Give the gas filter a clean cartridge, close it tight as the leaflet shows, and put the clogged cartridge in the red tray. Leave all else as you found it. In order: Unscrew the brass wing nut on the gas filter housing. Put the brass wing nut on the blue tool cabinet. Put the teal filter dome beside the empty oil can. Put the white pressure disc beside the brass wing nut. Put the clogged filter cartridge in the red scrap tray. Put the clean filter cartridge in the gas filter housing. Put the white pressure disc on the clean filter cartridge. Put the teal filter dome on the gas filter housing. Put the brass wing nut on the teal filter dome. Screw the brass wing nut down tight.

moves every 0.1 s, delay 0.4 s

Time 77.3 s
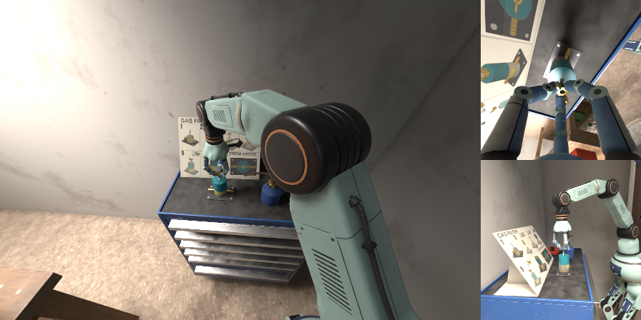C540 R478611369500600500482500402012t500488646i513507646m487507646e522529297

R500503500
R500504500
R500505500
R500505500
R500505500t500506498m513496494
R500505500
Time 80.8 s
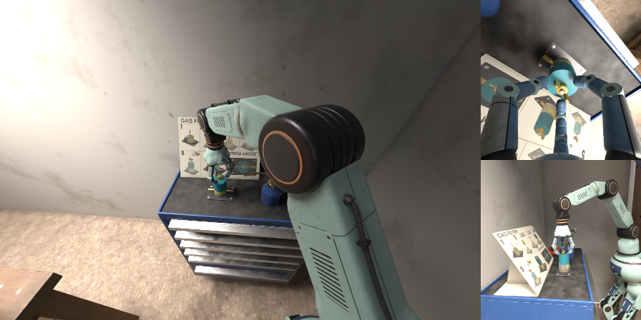C540 R478617369500600500400500491045t500469646i527515647m474515646e522530298

R503497506
R504495511
R495497511
R485499507
R486501494
R494500482
R502499476
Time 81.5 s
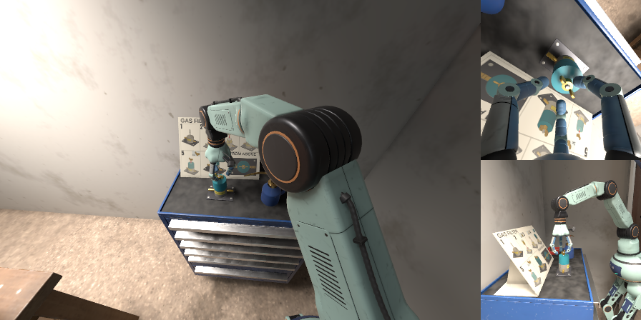C540 R478615372500600500400500491045t500470646i527515647m474515646e521532300

R506500478
R512500490
R517500505
R519500513
R517500516m499497500
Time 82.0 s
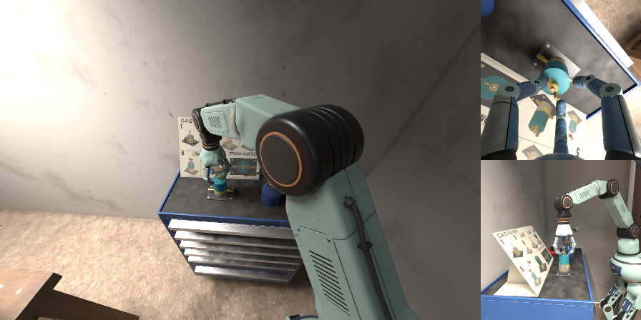C540 R476616364500600501400500491045t500469647i527515647m474515646e521528295

R504500516500501500500
R488501514m498495500
R479501510m500498500
R478501506500500500500m501500500
R484500495i497503500m501501500
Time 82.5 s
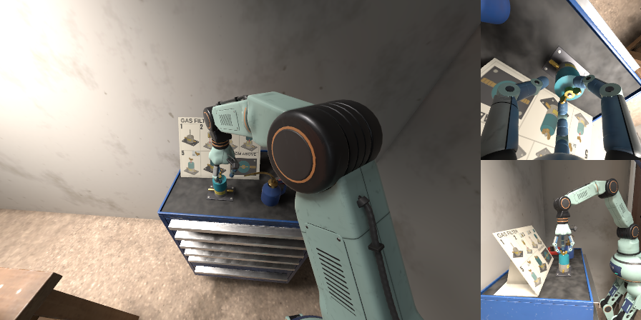C540 R482615371500600500400500491045t500469647i527515647m473515646e524529297

R494500483i496503500
R501500476i497502500
R505500477i499501500
R512499490
R518499504i501499500
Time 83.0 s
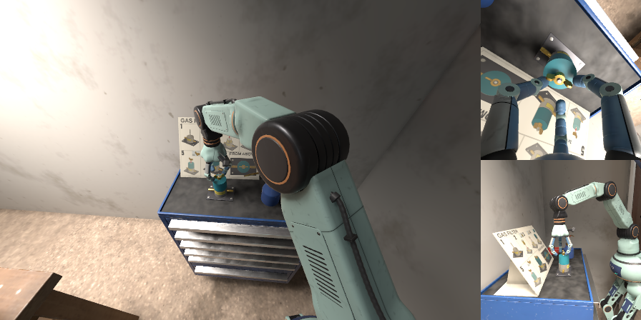C540 R475616368500600500400500491045t500469647i526515647m474515646e520531298

R520501514
R517501516m499497500
R503501516
R488500513m499495500
R479500510m500498500
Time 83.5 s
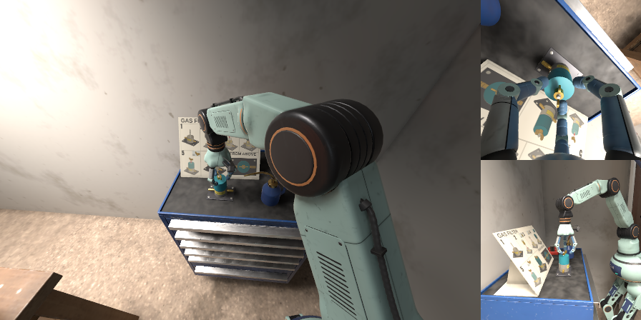C540 R481616367500600500400500491045t500469647i526515647m476519646e524527295

R478500506i498502500m501500500
R485501495i497503500m500501500
R494500484i497504500
R501499477i498502500
R505499477
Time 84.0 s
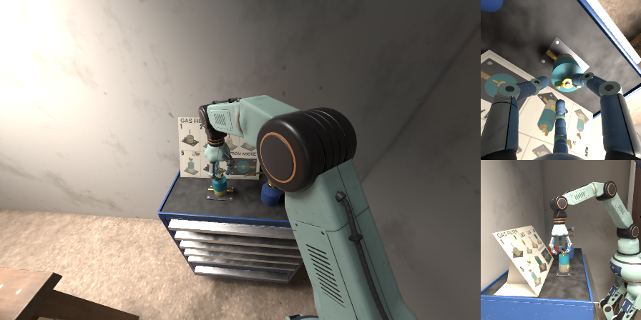C540 R476616373500600500400500491045t500469647i529511647m474514647e520533301

R512500489
R517500504t500501500
R520501513
R517500516m500497500
R503500516
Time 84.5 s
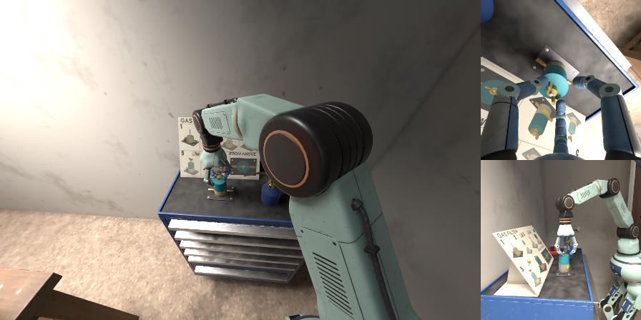C540 R477616364500600501400500491045t500469647i526516647m474515647e523527295

R488500514m499495500
R479501511m500498500
R478501507
R485501495m500501500
R494500483i496503499
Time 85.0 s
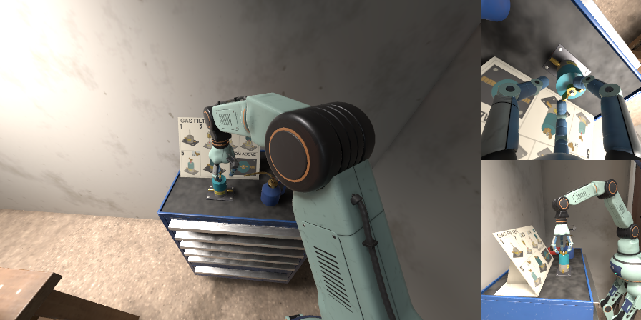C540 R481616371500600500400500491045t500470647i528514647m474515647e522530299

R501499476i498501499
R505499477i500499500
R512500490
R518500504
R520500513
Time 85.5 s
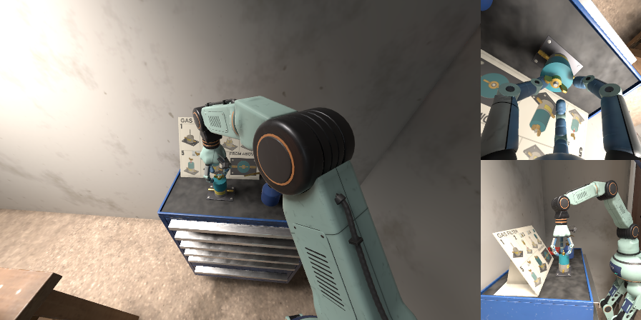C540 R475616367500600500400500491044t500469647i525516646m474515647e521530297

R518500515m499497500
R512500510
Rm499495499
hold
Rm501500500
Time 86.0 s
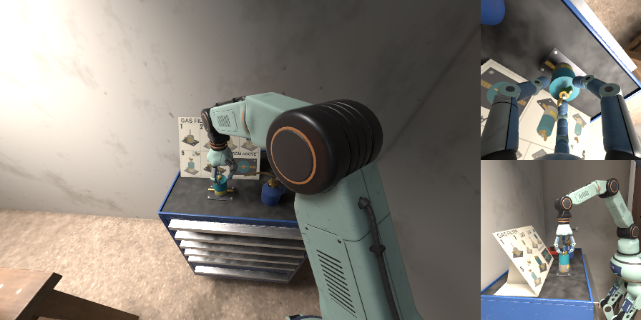C540 R483616368500600500400500491045t500470647i526515647m474519647e525528296

hold
hold
R492501505
R483501510
R478501511
R478500507i498502500
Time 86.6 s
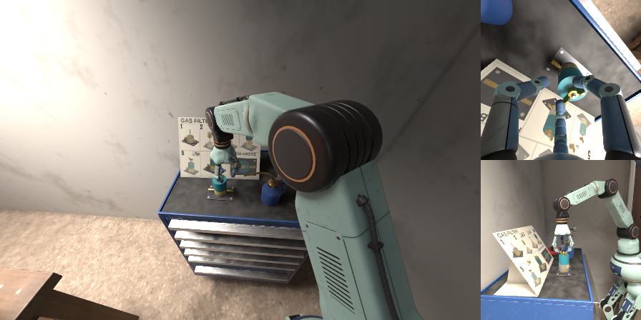C540 R484616369500600500400500491044t500470647i526515647m474515647e525528297

R485500495i497503500
R494500483i497504500
R501500476i498502500
R506500477
R512499490
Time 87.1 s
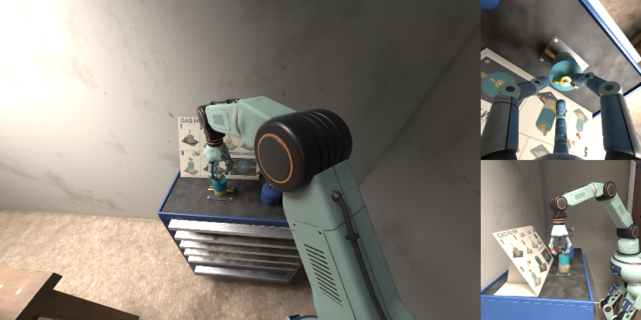C540 R475616372500600500400500491045t500470647i529513647m474515647e520533300

R517499504i500499500
R520501513
R517501516
R504501516
R488500514m499495500
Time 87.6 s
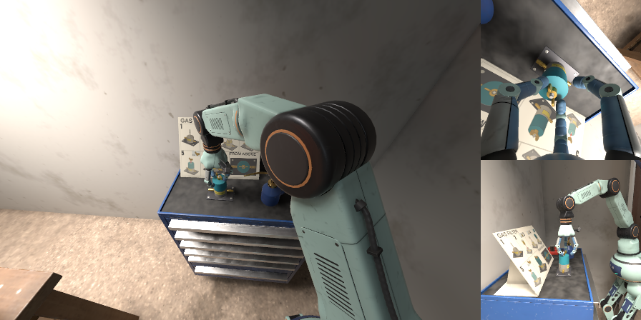C540 R478616365500600500400500491045t500470647i526516647m474516647e523527295

R479500510m500498500
R477500506
R485500495m500501500
R494500483i497504499
R501500476i498502499
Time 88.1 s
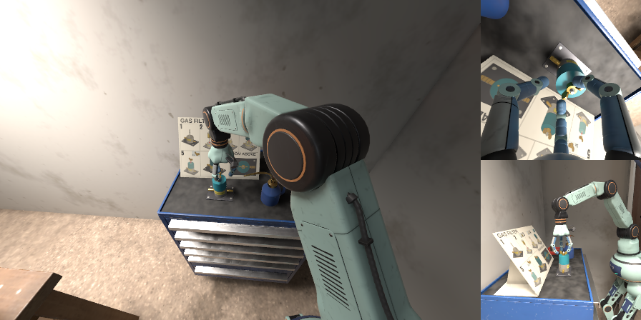C540 R480616372500600500400500491045t500470647i528512647m474515647e521532300

R505500477
R512500490
R517500504i501500500
R519500513
R517500516m499497500
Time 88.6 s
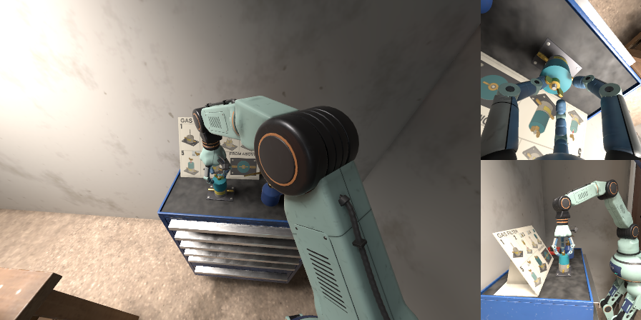C540 R475616366500600500400500491045t500469647i526515646m474515647e521528295

R504500516
R488501513m499495499
R479501510m500498499
R478500507i498502500
R485500495i497503500m500501500
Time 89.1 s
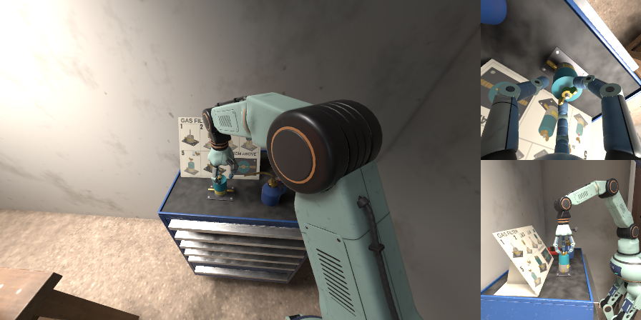C540 R483616369500600500400500491046t500470647i526515646m474517647e524529298

R494500483i496503500
R501500476
R505500477i499500500
R512500490
R518500504
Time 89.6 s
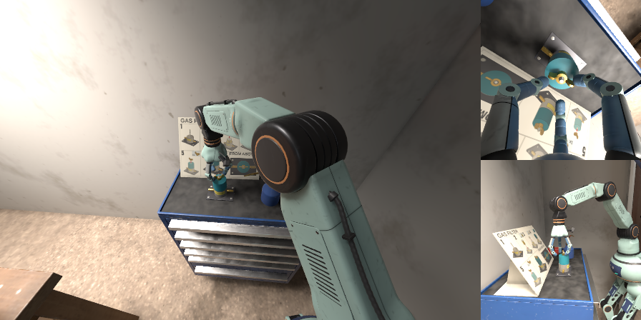C540 R475616370500600500400500491045t500470647i527515646m474515646e520531298

R520500514
R517500516
R503501515
R488501513m499495500
R479500511m500498500
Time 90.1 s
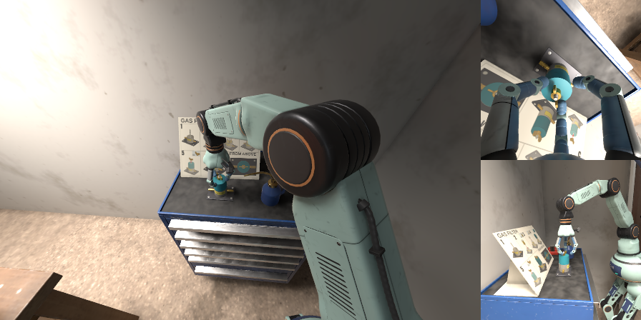C540 R481616366500600500400500491045t500470647i526515646m475518646e524527296

R477500507
R484500495m500501500
R494500483
R502500476i498501500
R506500478i499500500
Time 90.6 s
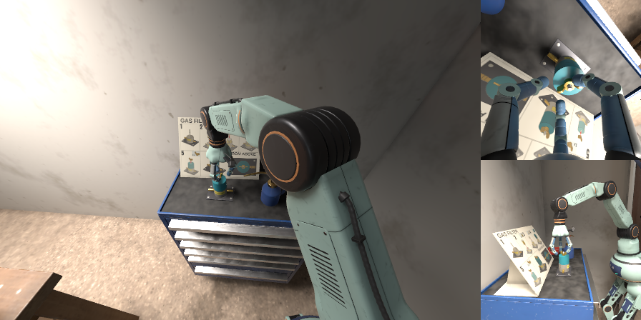C540 R478616373500600500400500491045t500470647i529512647m473514646e520533301

R512500490i501500500
R517500504i501500500
R519500513
R518500516m500497500
R513500511m499495500
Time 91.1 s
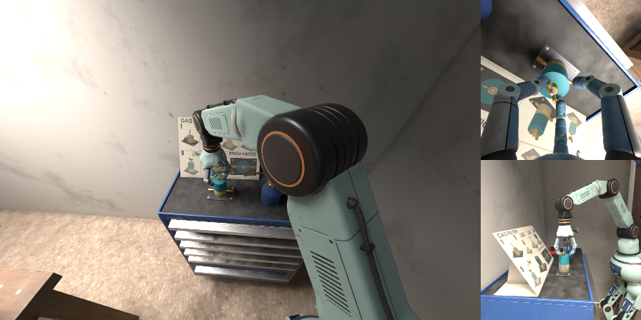C540 R477617364500600500400500491045t500469647i526515647m473515646e522527295

hold
hold
Rm501500500
R497500500500497500500
R488502499500485500500
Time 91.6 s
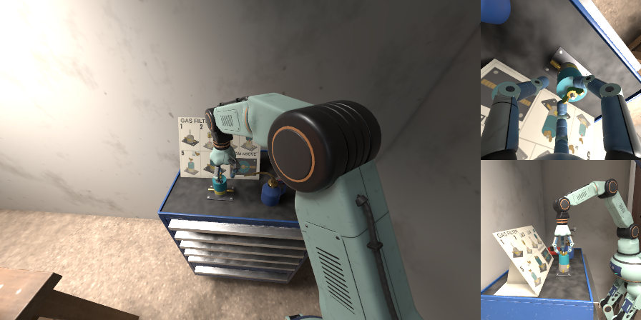C540 R485617369500600500400500491045t500470647i526515647m473515647e525528297

R480503498500471500500t500501500i499499500m501500500
R485503498500464500500t500505498i495497498m506497498
R494501500500465500500t500508498i490495497m510495497
R500500501500479500500t500499500i501500500m499500500
Rt500497501i502501501m497502501
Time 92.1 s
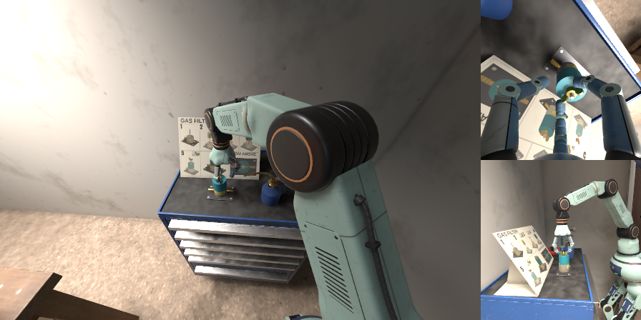C540 R481617369500600500403500476045t500470647i526515647m474515647e522530298

Rt500497501i504502502
Rm498501501
Ri500501500
R500500500500497500500t500503499i495497498m505497499
R500500500500494500500t500504500i496498500m504498500
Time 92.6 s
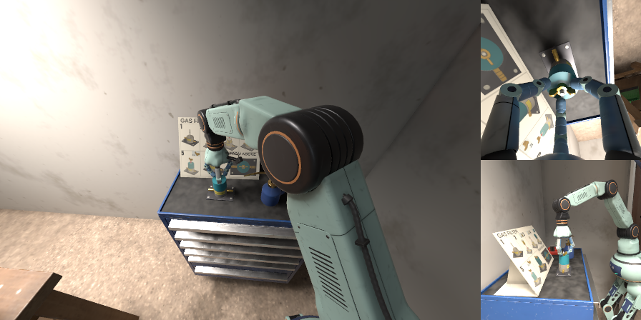C540 R478618369500600500420500440039t500472646i524513646m477513646e522530298

Rm504498500
Rt500503501i498499501m503498501
Rt500504500i496498500m504498500
Rt500505500i496497500m504498500
Rt500505500i496497500m505497500
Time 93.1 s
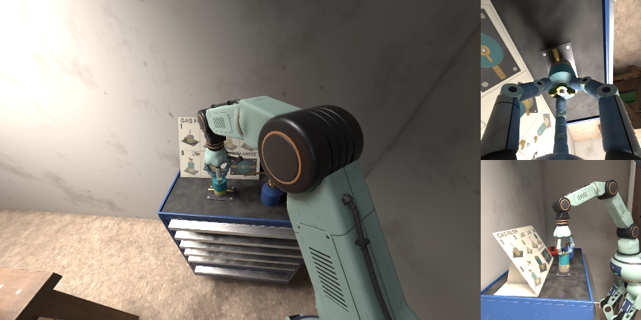C540 R478618369500600500423500436033t500475646i521512646m479512646e522530298

Rt500504500i496498500
Rt500505500i495498500m504497500
Rt500505500i495498500m505497500
Rt500505500i495497500m501500500
Rt500499500i496498499
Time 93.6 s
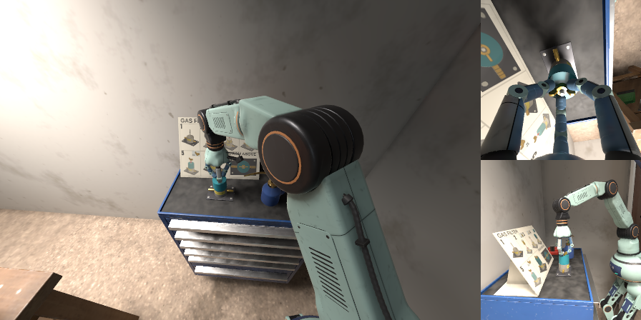C540 R478618369500600500423500436020t500482646i516509647m485509647e522530298

Rt500504498i493496496m507496496
Rt500508496i488494493m513493493
Rt500510495i487494492m514492492
Rt500507496i489495494m512494494
Rt500507497i488495494m513494494
Rt500507497i488494494
